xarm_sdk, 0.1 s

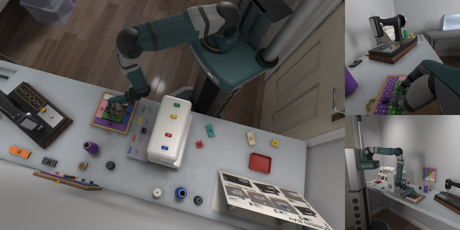R 577 -89 50, 64 39 -66, 52 -85 1, 3, tips 15 33 124, 16 58 126, 7 44 67. Base. Camera 543 374 1141, -21 -26 -94, -85 53 5
arm.set_servo_cartesian([576.9, -88.9, 50.1, 179.4, -48.4, 32.0])
arm.set_gripper_position(30)
arm.move_thumb(15.5, 32.7, 124.1)
arm.move_index(15.7, 58.0, 125.7)
arm.move_middle(6.7, 44.3, 67.3)
base.move(0.0, 0.0, 0.0)

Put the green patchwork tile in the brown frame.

arm.set_servo_cartesian([576.9, -88.9, 50.2, 179.3, -48.3, 31.9])
arm.set_gripper_position(0)
arm.move_thumb(16.2, 36.9, 123.3)
arm.move_index(15.9, 53.8, 124.4)
arm.move_middle(6.7, 44.1, 66.8)
